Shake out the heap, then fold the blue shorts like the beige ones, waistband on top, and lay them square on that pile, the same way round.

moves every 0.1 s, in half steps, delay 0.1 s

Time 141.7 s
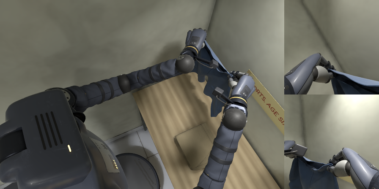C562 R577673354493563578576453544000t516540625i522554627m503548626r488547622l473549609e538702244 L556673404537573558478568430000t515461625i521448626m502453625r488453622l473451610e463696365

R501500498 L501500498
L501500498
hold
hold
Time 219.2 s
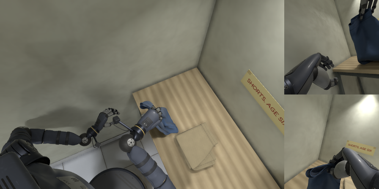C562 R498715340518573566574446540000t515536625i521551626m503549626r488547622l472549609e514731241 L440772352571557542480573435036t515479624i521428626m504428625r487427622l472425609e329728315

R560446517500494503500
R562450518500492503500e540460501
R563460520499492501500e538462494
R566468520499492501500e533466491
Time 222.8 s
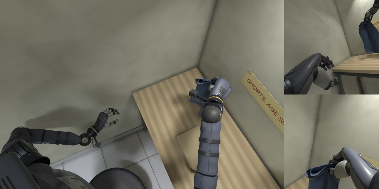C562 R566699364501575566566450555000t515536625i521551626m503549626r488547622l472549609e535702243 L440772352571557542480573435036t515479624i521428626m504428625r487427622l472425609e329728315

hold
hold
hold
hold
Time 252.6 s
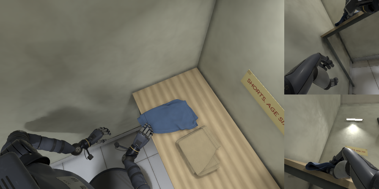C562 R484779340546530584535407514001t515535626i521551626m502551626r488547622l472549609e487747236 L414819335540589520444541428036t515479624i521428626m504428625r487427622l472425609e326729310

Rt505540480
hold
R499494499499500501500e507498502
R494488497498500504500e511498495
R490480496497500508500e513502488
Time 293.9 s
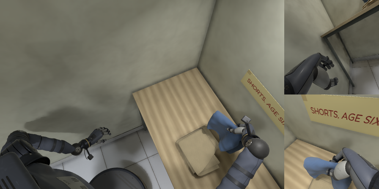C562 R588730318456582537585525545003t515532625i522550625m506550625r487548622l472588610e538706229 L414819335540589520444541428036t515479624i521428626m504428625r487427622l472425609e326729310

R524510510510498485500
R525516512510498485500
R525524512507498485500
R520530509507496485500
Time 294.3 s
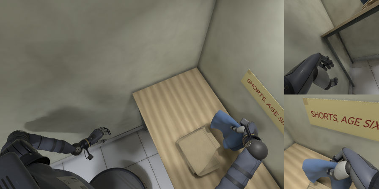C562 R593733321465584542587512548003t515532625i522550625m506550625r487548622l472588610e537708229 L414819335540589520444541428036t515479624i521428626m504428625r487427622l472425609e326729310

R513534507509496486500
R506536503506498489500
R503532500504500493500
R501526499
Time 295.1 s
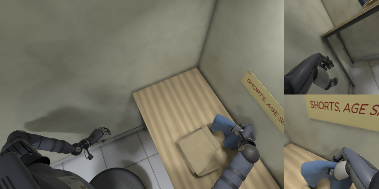C562 R597745322474585546587500550003t515532625i522550626m506550625r487548622l472588610e534714229 L414819335540589520444541428036t515479624i521428626m504428625r487427622l472425609e326729310

hold
hold
hold
R499498501
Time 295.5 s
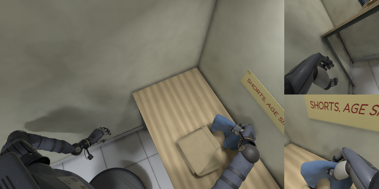C562 R596745322474585546587500550003t515532625i522550626m506550625r487548622l472588610e534714229 L414819335540589520444541428036t515479624i521428626m504428625r487427622l472425609e326729310

hold
hold
hold
hold
hold
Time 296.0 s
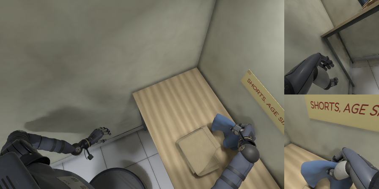C562 R596745322474585546587500550003t515532625i522550626m506550625r487548622l472588610e534714229 L414819335540589520444541428036t515479624i521428626m504428625r487427622l472425609e326729310

hold
R503502500
R506508503499498499500
R504518502
R499524499
R487524493
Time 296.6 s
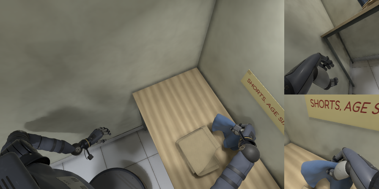C562 R597746323474585545586500551003t515532625i522550626m506550625r487548622l472588610e534713230 L414819335540589520444541428036t515479624i521428626m504428625r487427622l472425609e326729310

R480518488503500497500
R472512482503500494500
R465508481504500493500
R462506481506500492500
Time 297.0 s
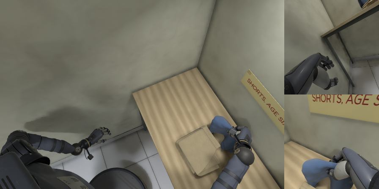C562 R593751321475585546586497551003t515532625i522550626m506550625r487548622l472588610e532718225 L414819335540589520444541428036t515479624i521428626m504428625r487427622l472425609e326729310

R462508481506498489500
R464506482506498489500
R465504484507498490500
R465506484507498490500
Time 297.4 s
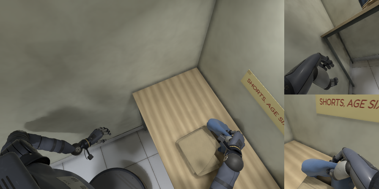C562 R586752317482585550585489551003t515532625i522550626m506550625r487548622l472588610e529725214 L414819335540589520444541428036t515479624i521428626m504428625r487427622l472425609e326729310

R468508484506498489500
R471506484506498489500
R472506485509498489500
R472508485509498489500
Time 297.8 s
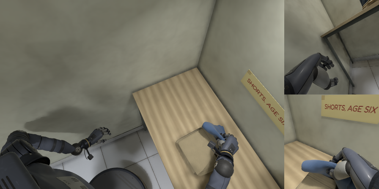C562 R579754313488584554584479551003t516532625i522550626m506550625r487548622l472588610e525729206 L414819335540589520444541428036t515479624i521428626m504428625r487427622l472425609e326729310

R475508485507498487500
R473508487506498489500
R473508487507498490500
R473506487509498489500
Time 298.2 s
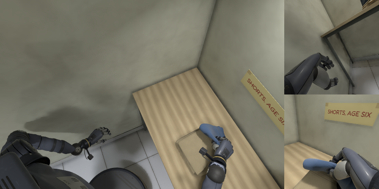C562 R574755310494581558581469551003t516532625i522550626m506550625r487548622l472588610e520733199 L414819335540589520444541428036t515479624i521428626m504428625r487427622l472425609e326729310

R472508485507500487500
R473508487507500487500
R473508487509500489500
R475508488509500489500
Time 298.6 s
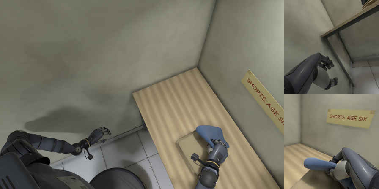C562 R568757308501578563577460549003t516532625i522550626m506550625r487548622l472588610e513737194 L414819335540589520444541428036t515479624i521428626m504428625r487427622l472425609e326729310

R473510487506500489500
R473510487506500489500
R473510487507500487500
R475510488509500489500
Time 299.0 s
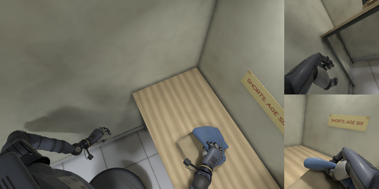C562 R563759305508574567573449546003t516532625i522550626m506551625r487549622l472588610e503743190 L414819335540589520444541428036t515479624i521428626m504428625r487427622l472425609e326729310

R476510487509500489500
R473510487507500487500
R473510487507500487500
R473512487507500487500
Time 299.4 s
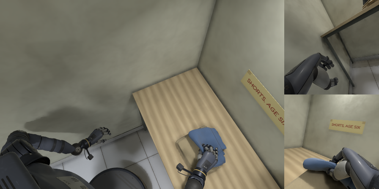C562 R558761302514569571569442543003t516533625i522550626m506551625r487549622l472588610e496745188 L414819335540589520444541428036t515479624i521428626m504428625r487427622l472425609e326729310

R473512487506500489500
R476512487507500490500
R479510490506498492500
R485508493504498493500
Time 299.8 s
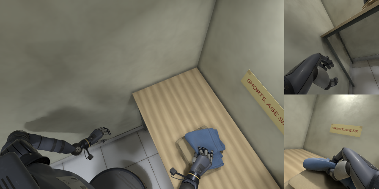C562 R553763300520564574563434540003t516533625i522550626m506551626r487549622l472588610e488747186 L414819335540589520444541428036t515479624i521428626m504428625r487427622l472425609e326729310

R489506494504500496500
hold
hold
hold
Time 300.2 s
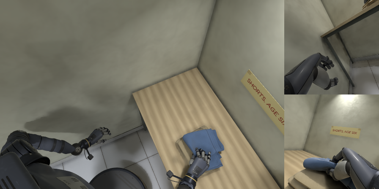C562 R551764299522561576561430538003t516533625i522550626m506551625r487549622l472588610e484748185 L414819335540589520444541428036t515479624i521428626m504428625r487427622l472425609e326729310

R499500501500498500500
R497500500501494499500
R497502500503490497500
R497502500503488497500
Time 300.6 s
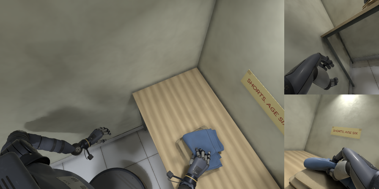C562 R550764299520560577559430540003t516533625i522550626m506551625r487549622l472588610e486747184 L414819335540589520444541428036t515479624i521428626m504428625r487427622l472425609e326729310

R496502501503486494500
R494502500503484494500
R493504498504484496500
R492504497504484496500
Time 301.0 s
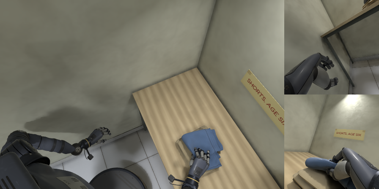C562 R549765299514558580552427544003t516533625i522550626m506551625r487548622l472588610e494743180 L414819335540589520444541428036t515479624i521428626m504428625r487427622l472425609e326729310

R493504496504484496500
R493502496504486496500
R494502497503490497500
R494502497501492499500
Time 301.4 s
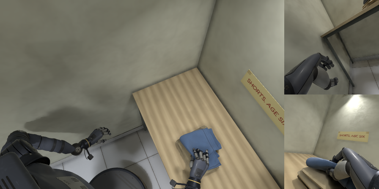C562 R547765298507555583545424547003t517533625i522550626m506551625r487548622l472588610e502738178 L414819335540589520444541428036t515479624i521428626m504428625r487427622l472425609e326729310

hold
hold
hold
R500500500501492499500
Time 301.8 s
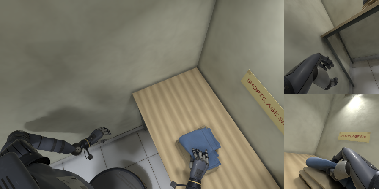C562 R547766298505555583544424548003t517533625i522550626m506551625r487548622l472588610e504737177 L414819335540589520444541428036t515479624i521428626m504428625r487427622l472425609e326729310

R501500499501486499500
R504500499503484500500
R503500497503484500500
R503500497501490499500
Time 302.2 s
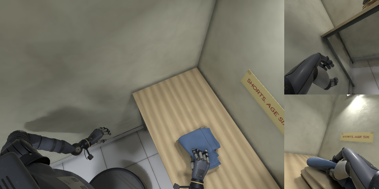C562 R547766298498554584539423550003t517533625i522550626m506550625r487548622l472588610e509733177 L414819335540589520444541428036t515479624i521428626m504428625r487427622l472425609e326729310

hold
hold
hold
R500500503t503536483i497480490m499491495r500501500
R498500504t500520492i499496497m499505499r499508501
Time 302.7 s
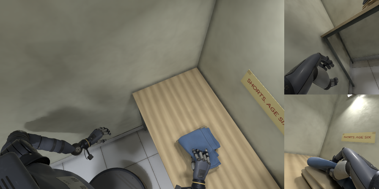C562 R547766298496553584537422551003t517533625i522550626m506550625r487548622l472588610e512731178 L414819335540589520444541428036t515479624i521428626m504428625r487427622l472425609e326729310

R498500504t498492499i500520501m498525501r497529503l500501500
Rt498475500i500533500m499529501r498534501l501498500
Rt499469500i499528499m499530499r500526499
Ri499520498m500515499r502514497l501500500
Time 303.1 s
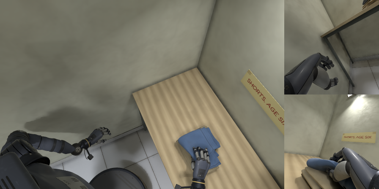C562 R547766298496553584537422551025t515528624i522567627m504570626r485571625l471588610e512732178 L414819335540589520444541428036t515479624i521428626m504428625r487427622l472425609e326729310

R500502500i499507499m500507499r501506498
R501502501t499487500r501504499
R503502503t498487500
R503500503t498487500l500501499
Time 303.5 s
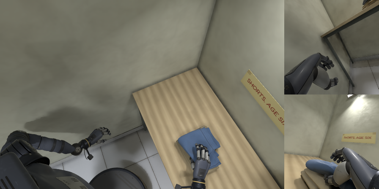C562 R547765299496553585537422551058t516513624i521586625m504586625r487585622l472588610e513731178 L414819335540589520444541428036t515479624i521428626m504428625r487427622l472425609e326729310

R501500504t497488499l500502499
R501500504t497488499l500500499
R503502503
R503502503l500499500
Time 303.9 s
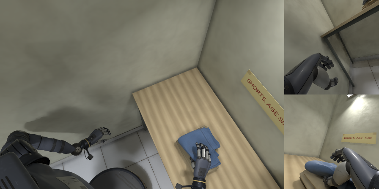C562 R547763299496553585537422551063t516507624i521586625m504586625r487586621l472589609e513731179 L414819335540589520444542428036t515479624i521428626m504428625r487427622l472425609e326729310

R503502503
R503500503t497494500
R503500503
R504500504t497497500
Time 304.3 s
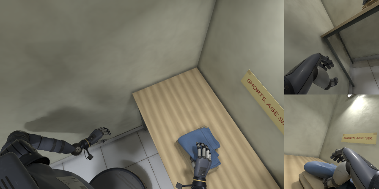C562 R548763300496553585537422551067t516504624i521586625m504586625r487586621l472588609e514731179 L414819335540589520444542428036t515479624i521428626m504428625r487427622l472425609e326729310

R504500504t497498500
R504498504t497500500
Rt497501500
R499498499t498502499
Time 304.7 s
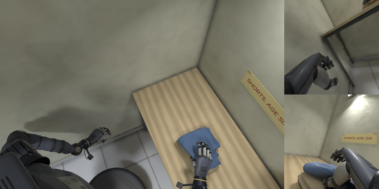C562 R549762301496553584537422551068t515503624i521586625m504586625r487586621l472588609e514731179 L414819335540589520444541428036t515479624i521428626m504428625r487427622l472425609e326729310

R482498490t499503499
R464498479t500503500
R444500468t502503500
R432498463t502503501
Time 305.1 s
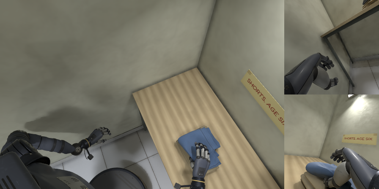C562 R545762299496554584537422551065t513505624i521586625m504586625r487586621l472588609e512731176 L414819335540589520444541428036t515479624i521428626m504428625r487427622l472425609e326729310

R433494464
R443490469
R455488476
R466488482
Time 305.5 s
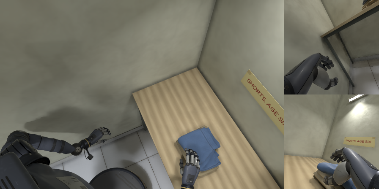C562 R531760291496553584537422551063t515508625i521586625m504586625r487586621l472588609e502732167 L414819335540589520444541428036t515479624i521428626m504428625r487427622l472425609e326729310

R482492490
hold
hold
hold
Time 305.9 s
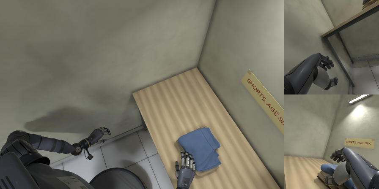C562 R527759289496553584537422551062t515508625i521586625m504586625r487586621l472588609e499731163 L414819335540589520444541428036t515479624i521428626m504428625r487427622l472425609e326729310

hold
R492498494
R482496487500502500500
R472492480499506501500
